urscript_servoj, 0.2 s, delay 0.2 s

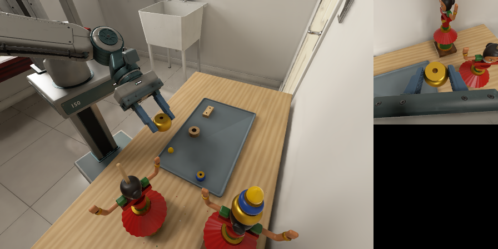R joints 60 65 86 129 54 -61 91, 611 3 280, 77 -3 -64, -4 -100 -1, 46. Torso joints 573. Base. Camera 870 -194 596, -46 52 -72, 76 64 -2
servoj([1.0456, 1.1317, 1.5036, 2.2457, 0.9456, -1.0667, 1.5826])
rq_move(147)
set_torso([0.573])
set_base([0.000, 0.000, 0.0000])

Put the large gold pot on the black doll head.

servoj([1.2580, 1.0583, 1.6043, 2.1524, 1.1375, -0.9475, 1.3633])
rq_move(171)
set_base([0.000, 0.000, 0.0002])
